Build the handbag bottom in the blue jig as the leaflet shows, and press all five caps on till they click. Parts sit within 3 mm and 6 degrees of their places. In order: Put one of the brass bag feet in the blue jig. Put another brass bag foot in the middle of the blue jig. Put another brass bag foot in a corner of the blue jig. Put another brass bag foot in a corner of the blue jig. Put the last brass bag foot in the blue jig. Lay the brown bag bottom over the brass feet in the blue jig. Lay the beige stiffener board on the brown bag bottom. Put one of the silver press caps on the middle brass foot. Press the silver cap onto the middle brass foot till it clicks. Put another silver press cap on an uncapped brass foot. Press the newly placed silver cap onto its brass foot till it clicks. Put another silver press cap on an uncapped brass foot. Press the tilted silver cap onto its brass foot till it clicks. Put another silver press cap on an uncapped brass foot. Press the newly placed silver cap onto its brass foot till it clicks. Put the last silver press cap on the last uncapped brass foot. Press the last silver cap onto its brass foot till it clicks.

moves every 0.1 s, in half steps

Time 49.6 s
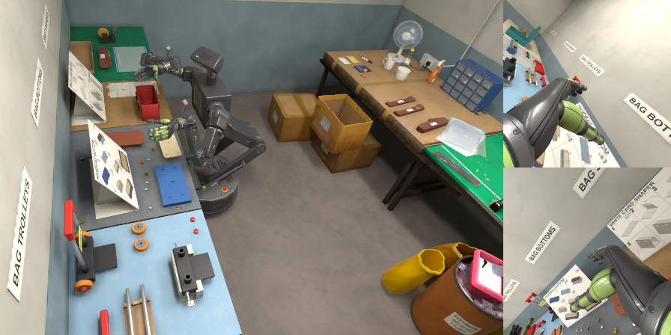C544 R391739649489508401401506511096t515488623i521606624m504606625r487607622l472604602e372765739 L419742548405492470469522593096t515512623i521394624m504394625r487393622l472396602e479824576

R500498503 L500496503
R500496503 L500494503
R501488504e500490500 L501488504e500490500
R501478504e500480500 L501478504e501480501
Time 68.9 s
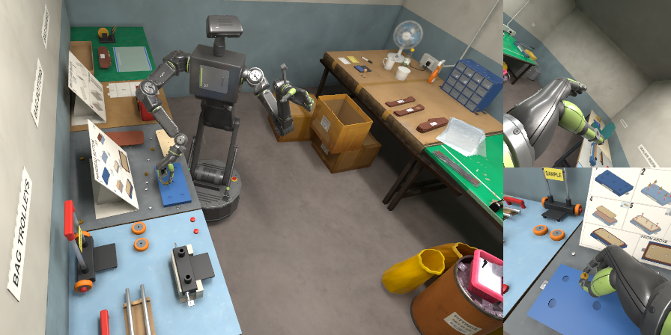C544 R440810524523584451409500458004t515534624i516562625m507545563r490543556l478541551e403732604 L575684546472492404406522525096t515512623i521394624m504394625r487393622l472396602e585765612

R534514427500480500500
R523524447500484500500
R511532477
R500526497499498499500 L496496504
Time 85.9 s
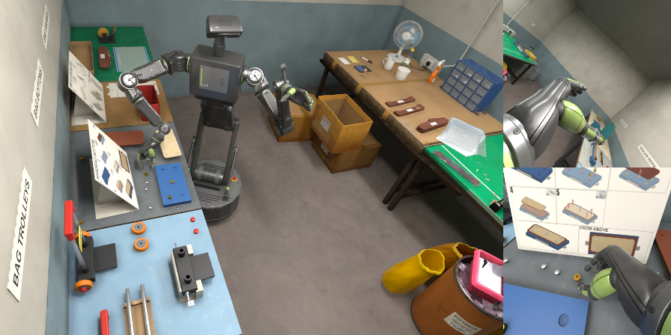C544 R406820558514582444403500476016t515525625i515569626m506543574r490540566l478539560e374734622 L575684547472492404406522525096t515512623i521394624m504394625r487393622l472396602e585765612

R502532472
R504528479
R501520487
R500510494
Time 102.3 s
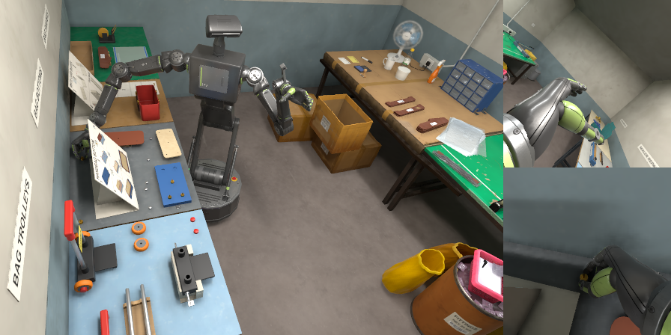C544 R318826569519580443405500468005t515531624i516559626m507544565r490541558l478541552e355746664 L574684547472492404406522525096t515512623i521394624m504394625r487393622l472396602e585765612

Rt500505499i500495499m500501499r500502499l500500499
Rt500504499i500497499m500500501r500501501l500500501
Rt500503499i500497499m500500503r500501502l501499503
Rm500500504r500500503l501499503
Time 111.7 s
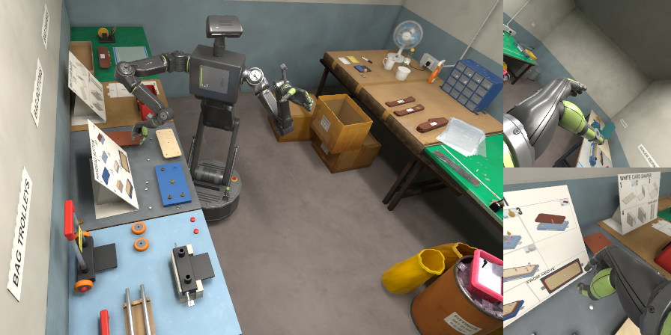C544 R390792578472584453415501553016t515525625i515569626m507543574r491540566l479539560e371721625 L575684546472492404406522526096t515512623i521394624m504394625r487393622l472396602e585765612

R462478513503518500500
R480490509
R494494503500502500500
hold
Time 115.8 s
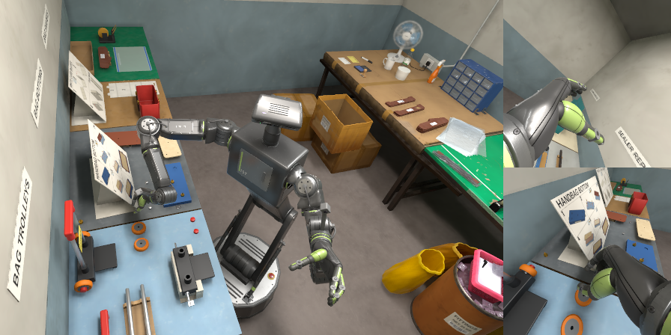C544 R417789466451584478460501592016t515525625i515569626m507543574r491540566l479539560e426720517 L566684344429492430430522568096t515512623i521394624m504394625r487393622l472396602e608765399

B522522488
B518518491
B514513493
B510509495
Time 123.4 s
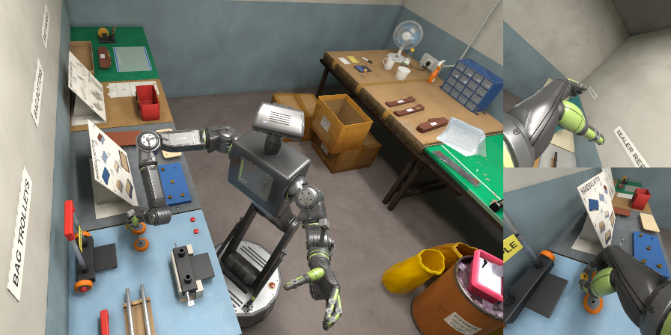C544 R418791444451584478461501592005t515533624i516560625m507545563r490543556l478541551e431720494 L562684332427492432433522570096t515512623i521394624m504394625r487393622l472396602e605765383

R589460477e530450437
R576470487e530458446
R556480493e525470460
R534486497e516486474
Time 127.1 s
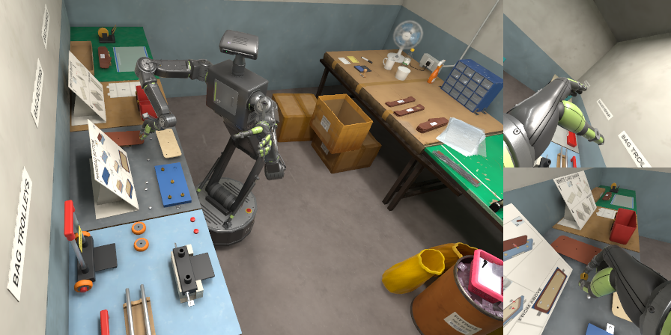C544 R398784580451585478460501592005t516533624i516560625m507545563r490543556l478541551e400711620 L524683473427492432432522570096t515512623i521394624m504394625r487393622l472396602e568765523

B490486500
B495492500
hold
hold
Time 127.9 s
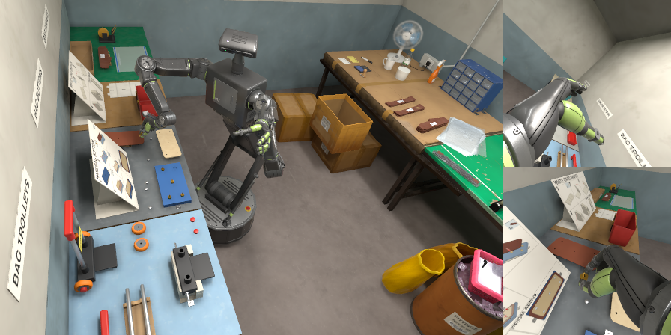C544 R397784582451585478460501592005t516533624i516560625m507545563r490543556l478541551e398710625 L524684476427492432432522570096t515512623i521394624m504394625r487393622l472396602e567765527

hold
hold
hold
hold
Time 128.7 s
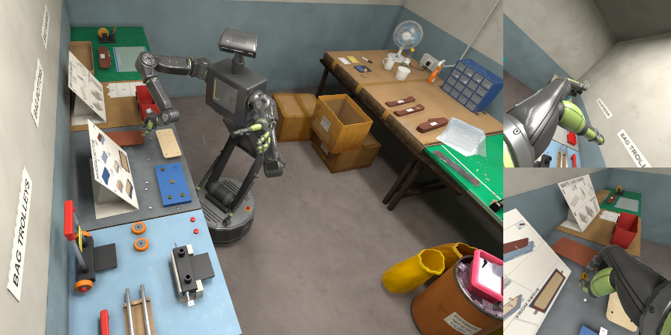C544 R401781581454585474451501587005t516533624i516560625m507545563r490543556l478541551e400705624 L524684476427492432432522570096t515512623i521394624m504394625r487393622l472396602e567765527

R552530486500464500500e514514471
R560542483500462500500e520520461
R562546482499462499500e522526460
R559546485499462499500e522528463
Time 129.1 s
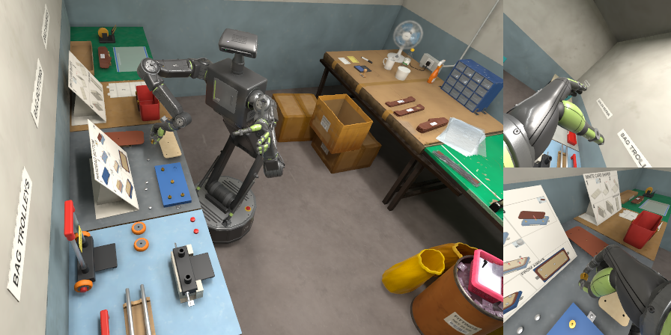C544 R415790576463585461429501570005t516533624i516560625m507545563r490543556l478541551e404709616 L524684476427492432432522570096t515512623i521394624m504394625r487393622l472396602e567765527

R558542483500462500500e518532467
R558544486500462500500e519540469
R556544485500462500500
R558544483500462500500e522542471
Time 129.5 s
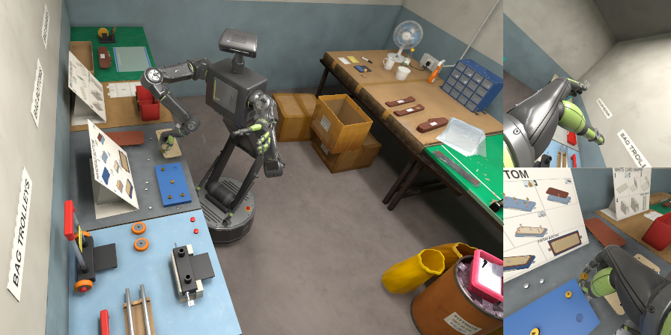C544 R428800572475585453412500547005t516533624i516560625m507545563r490543556l478541551e409716609 L524684476427492432432522570096t515512623i521394624m504394625r487393622l472396602e567765527

R560550480499462499500e524550473
R562554482499462499500e518562481
R551552485500464500500e515556487
R535548492500470500500e508552497
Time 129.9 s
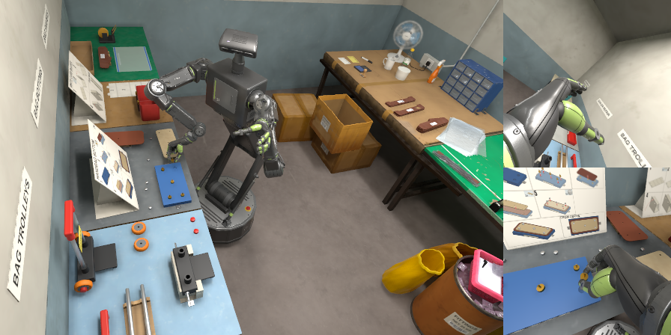C544 R440812567489585448402500521005t516533624i516560625m507545563r490543556l478541551e413728604 L524684476427492432432522570096t515512623i521394624m504394625r487393622l472396602e567765527

R518544495e500550506
R507538501499496499500e503544506
R501520501e503522503
R501506501
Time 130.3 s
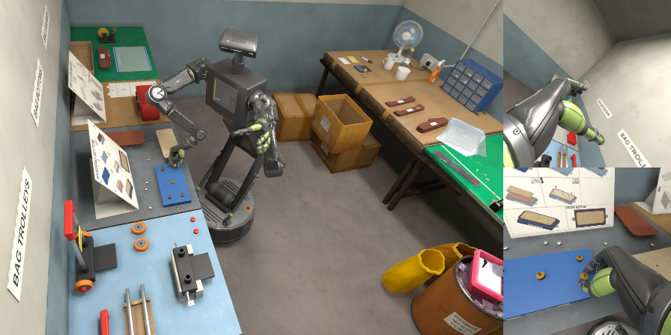C544 R442818567491584447401501517005t516533624i516560625m507545563r490543556l478541551e414737605 L524684476427492432432522570096t515512623i521394624m504394625r487393622l472396602e567765527

hold
hold
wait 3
R497498503
R496498504
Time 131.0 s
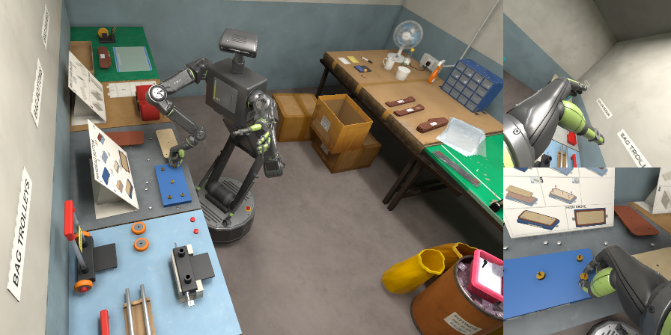C544 R442819567491584447402501517005t516533624i516560625m507545563r490543556l478541551e414737605 L524684476427492432432522570096t515512623i521394624m504394625r487393622l472396602e567765527

hold
hold
hold
R501504504500498500500
R501510504500498503500
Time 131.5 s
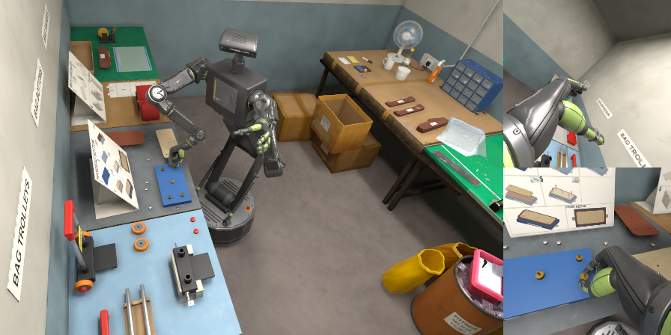C544 R442819567492585447401501516005t516533624i516560625m507545563r490543556l478541551e414737605 L524684476427492432432522570096t515512623i521394624m504394625r487393622l472396602e567765527

R501512504
R500510503
hold
hold
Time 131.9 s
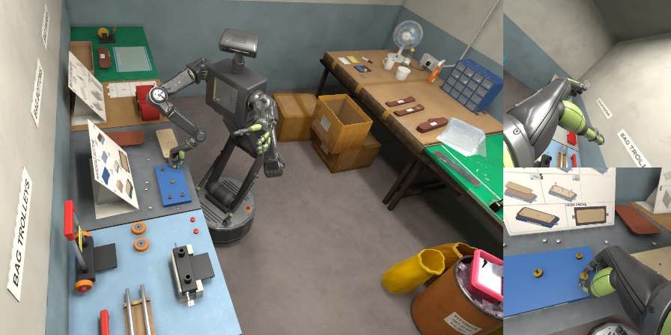C544 R442821567491584447401500516005t516533624i516560625m507545563r490543556l478541551e415739605 L524684476427492432432522570096t515512623i521394624m504394625r487393622l472396602e567765527

hold
R500498503
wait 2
Rt500507498i501493498
Rt500501500i500499500
Rt500498500i500502500
Rt500496500i500504500
Rt500493500i500507500m500500502r500499502l500499502
Ri500507500m500497504r500497503l500499504
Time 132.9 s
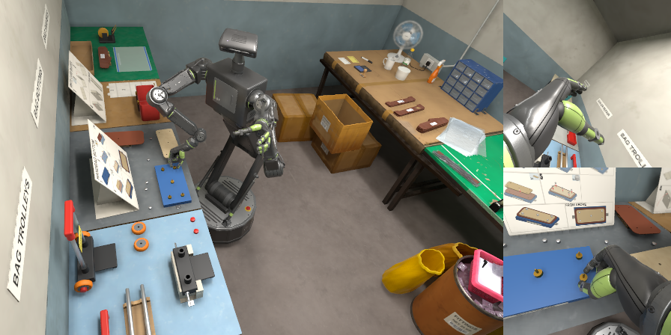C544 R442821567491584447401500516011t516529624i515565625m507545563r490542556l478541551e415739605 L524684476427492432432522570096t515512623i521394624m504394625r487393622l472396602e567765527

Ri500504500m499499509r500498506l500499503
Rm499499507r500499504l501499505
Rt499500500m500501506r500500503l501499504
R500496503m500501503r500500502l501499504
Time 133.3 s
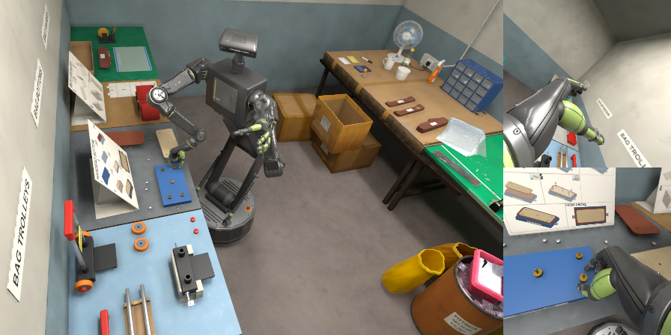C544 R442821567491584447401500516016t516525624i516569625m506543571r490540562l478540557e415739605 L524684476427492432432522570096t515512623i521394624m504394625r487393622l472396602e567765527

Rm500500502r500500502
Rm500500502r500500502
R500488506r500500502
R500468511r500500502
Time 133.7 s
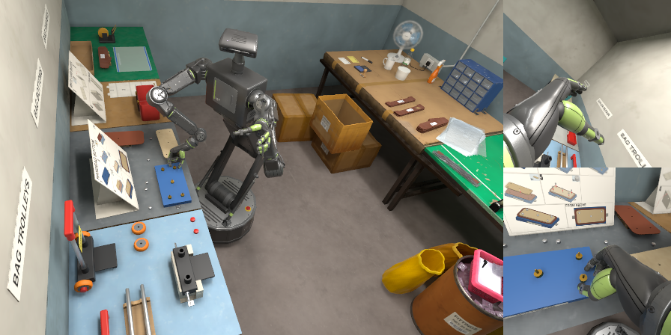C544 R442820567491584447401500516016t515525624i516569625m506543574r490540564l479539559e415738605 L524684476427492432432522570096t515512623i521394624m504394625r487393622l472396602e567765527

R502456516
R503456514
R502468510
hold
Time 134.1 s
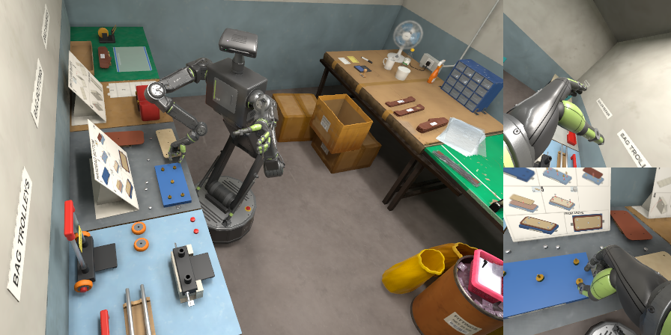C544 R442812570491584447401500516016t515525624i516569625m507543574r490540566l479539559e413733606 L524684476427492432432522570096t515512623i521394624m504394625r487393622l472396602e567765527

R500496503
hold
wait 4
R500500503
hold
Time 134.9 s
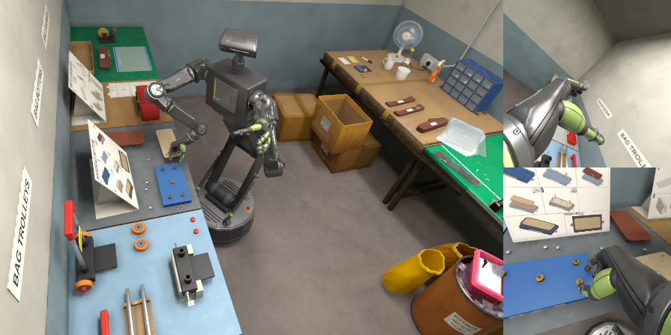C544 R442812570491584447401500516016t515525624i516569625m507543574r490540566l479539559e413733606 L524684476427492432432522570096t515512623i521394624m504394625r487393622l472396602e567765527

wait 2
Rt500498501i499503500m500501501
Rt500484502i499520499m499502508r500500506l500500502
Rt499463498i500540493m497526534r499508527l500499515
Rt500450488i501551485m496565539r496544548l497520540
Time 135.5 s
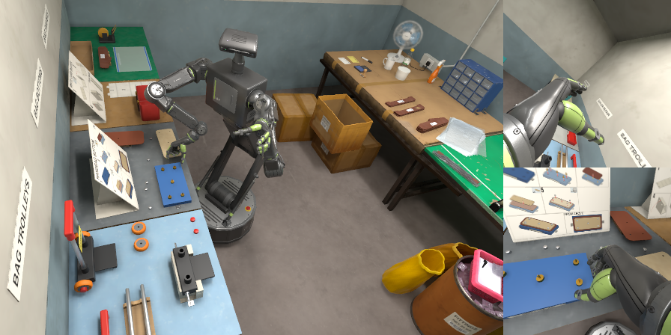C544 R442812570491584447401500516059t514501625i515597623m505553597r490542583l479537568e413733606 L524684476427492432432522570096t515512623i521394624m504394625r487393622l472396602e567765527

Rt500456482i503541483m497580523r494580536l492561539
Rt500472483i506524487m500560503r496576514l488584510
Rt501488491m502528494r502548494l490567486
Rt503495495m501511495r503521491l498532479
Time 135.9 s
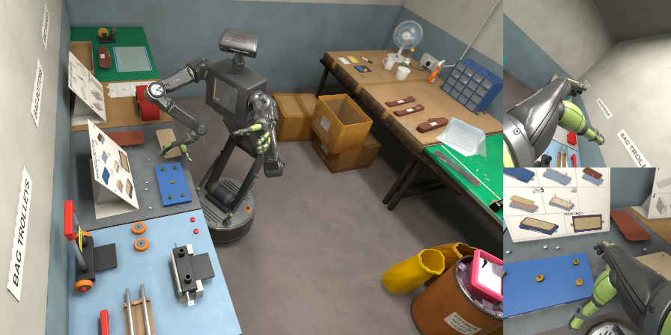C544 R442812570491584447401500516096t515465608i521629607m504626611r486623609l467620589e413733606 L524684476427492432432522570096t515512623i521394624m504394625r487393622l472396602e567765527

Rt501498498r502510494
R500486506t500503502i500499501m500501500r501503499l503501499
R499466513t500507505i500497502m500497502
R485452522503506497500t500501500i500499501m501500500
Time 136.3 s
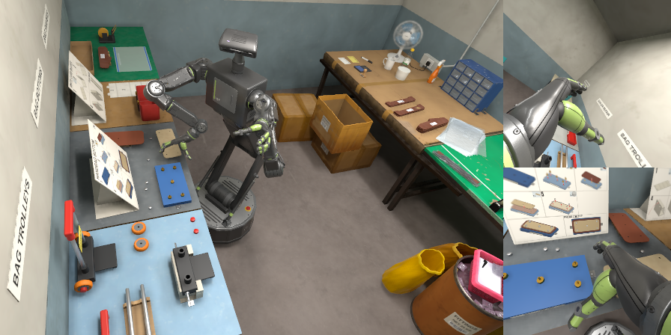C544 R442807571491585448401500517096t515468610i521628608m504627610r488628607l470623586e412731606 L524684476427492432432522570096t515512623i521394624m504394625r487393622l472396602e567765527

R462448530506516494500t500504503i500496503m500499501
R438454535508524491500t500499499i500499500
R419462538510528490500t500504503i500498501m500498501
R407470539510532490500t500498499i500501500m500500501
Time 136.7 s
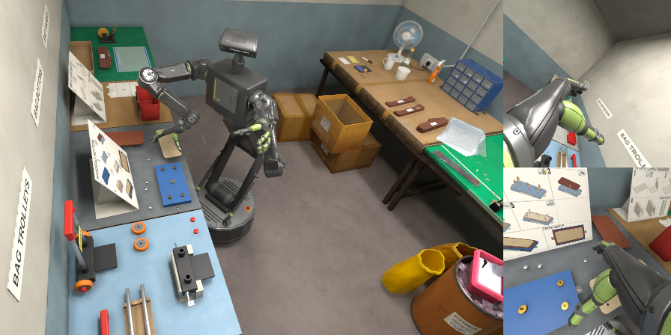C544 R427798579488588455406505535096t515470611i521626609m504627611r488628607l470623586e401722618 L524684476427492432432522570096t515512623i521394624m504394625r487393622l472396602e567765527

R405474539510532490500
R406474537511532488500t500497498
R407474539511534488500
R407476539510534490500
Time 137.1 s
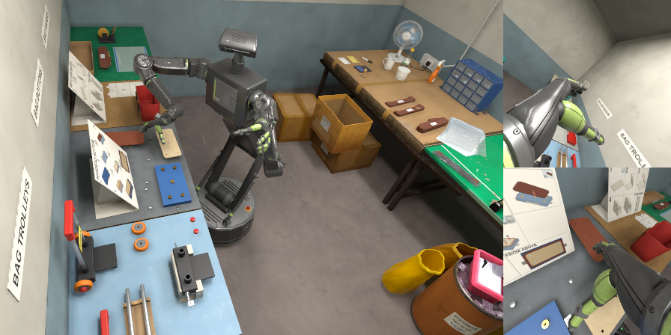C544 R407793587486593465419509558096t515467609i521627610m504628611r488628607l470623586e392715637 L524684476427492432432522570096t515512623i521394624m504394625r487393622l472396602e567765527

R406476537511534488500
R405476539511534488500
R405476539511532488500e493484554
R406474537511532491500
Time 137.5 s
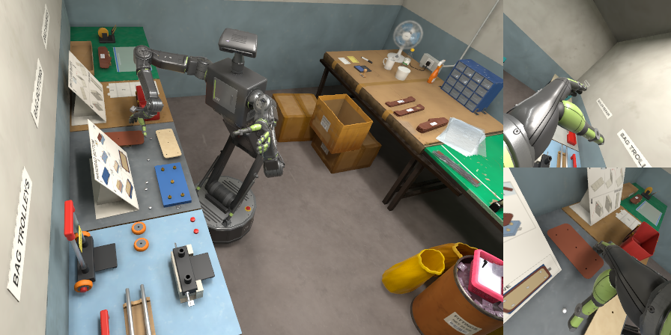C544 R386789596487596477437510577096t515467609i521627610m504628611r488628607l470623586e389712652 L524684476427492432432522570096t515512623i521394624m504394625r487393622l472396602e567765527

R407474539511534491500
R407476539511534488500
R406476537511534488500
R409482537510532490500
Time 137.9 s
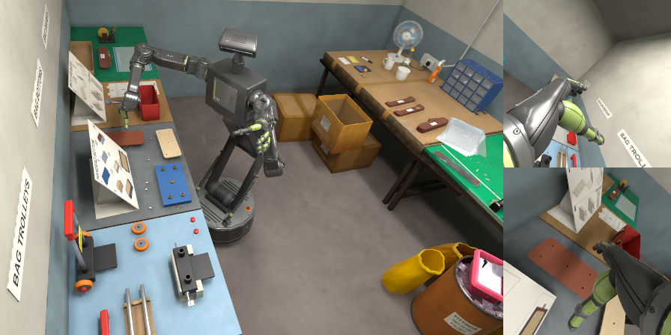C544 R366784604491599487459508591096t515467609i521627610m504628611r488628607l470623586e388711658 L524684476427492432432522570096t515512623i521394624m504394625r487393622l472396602e567765527

R416492536511532491500
R431512531510526493500
R451536525507516496500
R471554519501508499500
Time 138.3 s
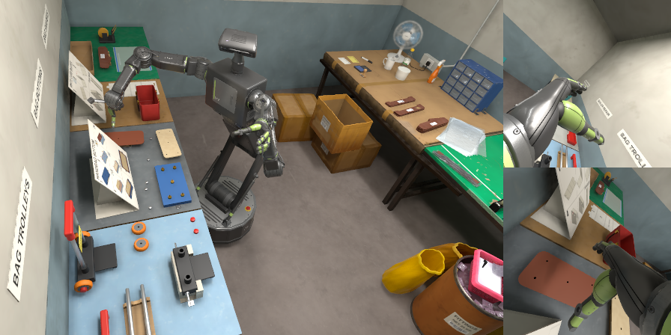C544 R352789611496600495475504597096t515467609i521627610m504628611r488628607l470623586e388714655 L524684476427492432432522570096t515512623i521394624m504394625r487393622l472396602e567765527

R486566512500504500500
R497570509e500532477
R501568504e502526477
R501562504e501530482
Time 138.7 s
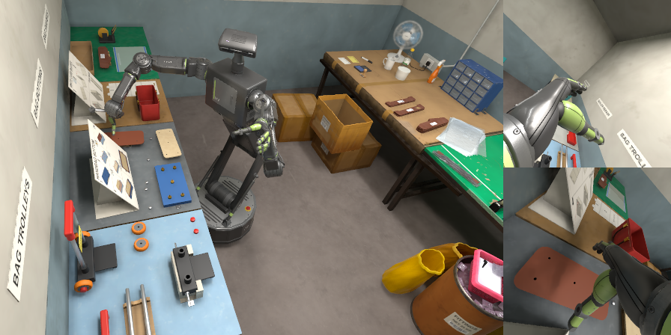C544 R351804612496600495476504597096t515467609i521627610m504628611r488628607l470623586e388721652 L524684476427492432432522570096t515512623i521394624m504394625r487393622l472396602e567765527

R503556503501500501500
R501548501
R501542501501500501500
R501528501
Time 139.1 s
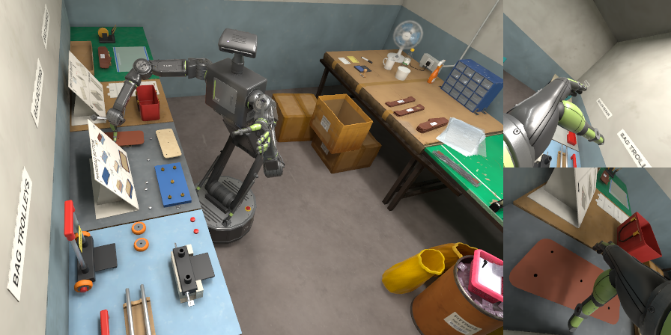C544 R351815612495600496476503597096t515467609i521627610m504628611r488628607l470623586e389727648 L524684476427492432432522570096t515512623i521394624m504394625r487393622l472396602e567765527

R500510503
hold
R501498501
hold
R501498501
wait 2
R501512501504498501500
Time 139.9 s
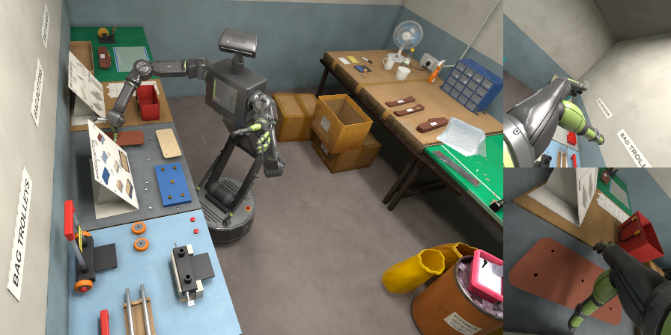C544 R351816612495600496476503597096t515467609i521627610m504628611r488628607l470623586e389728647 L524684476427492432432522570096t515512623i521394624m504394625r487393622l472396602e567765527

R503526500506498503500
R503528500506500503500
R501524501504500501500
R503520500504500501500
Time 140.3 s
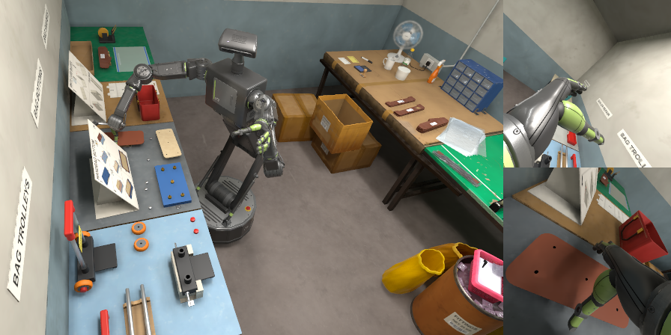C544 R351821612494600500475498597096t515467609i521627610m504628611r488628607l470623586e390733643 L524684476427492432432522570096t515512623i521394624m504394625r487393622l472396602e567765527

R503520503
R503520503504500501500
R500518503
R500510503
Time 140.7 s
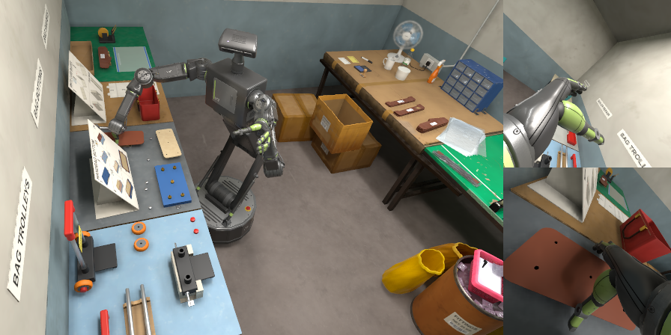C544 R351826612493600503475495597096t515467609i521627610m504628611r488628607l470623586e392736640 L524684476427492432432522570096t515512623i521394624m504394625r487393622l472396602e567765527

R501502501
hold
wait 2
Rt500506506i500487510m500487510r500488509l502489511
Rt500512509
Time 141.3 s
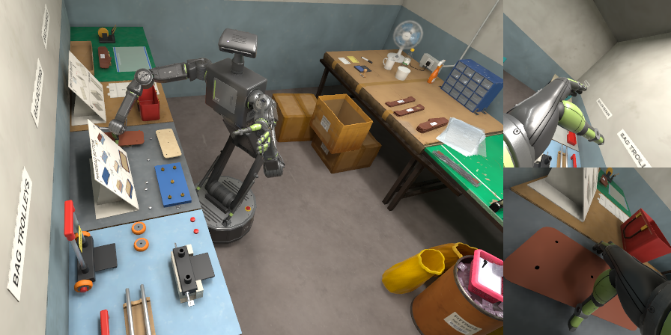C544 R351827612493600503475495597096t515468610i521625612m504626613r488626609l470621588e392737640 L524684476427492432432522570096t515512623i521394624m504394625r487393622l472396602e567765527

Rt500510508i500486510m500487509r500487509l502489510
Rt500502502i500497501m500500499r500494504
Rt500501499i500496501m500502497r500499500
Rt500504501i500492503m500498500r500499500l500496503
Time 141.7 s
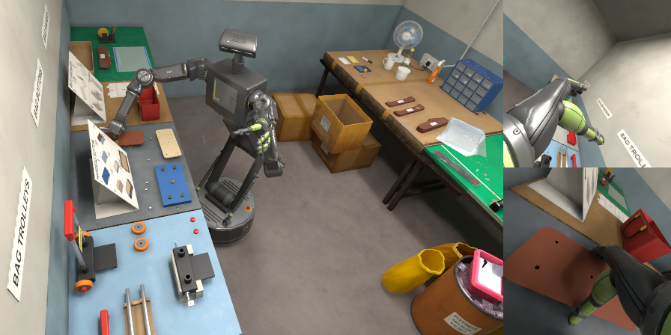C544 R351826612493600503475495597096t515472615i521617618m504617619r488617616l472610598e392737640 L524684476427492432432522570096t515512623i521394624m504394625r487393622l472396602e567765527

Rt500508503m500496502
Rt500508504i500493503
Rt499508504i500490505m500496502r500498501l500498502
Rt499507503i500488505m500495502r500497501l500498501
